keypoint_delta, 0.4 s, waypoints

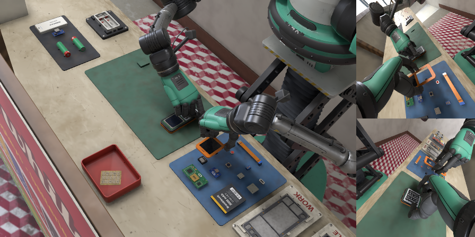R 69 863 795, 9 99 9, 63 1 -78, 27, tips 16 17 107, 16 76 108, 7 43 74, -10 40 66, -21 39 59. L 139 818 660, 0 100 1, 65 1 -76, 45, tips 15 -16 124, 24 -76 125, 6 -76 125, -10 -43 57, -21 -41 52. Base. Camera 886, 4 75 66, 100 -5 0

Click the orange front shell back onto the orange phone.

R412454587487502491490500482t500501500i500500500m500500500r500500500l500500499 L444518578491499509510500487t501493499i500504500m500504499r500500500l500500500 B500500500
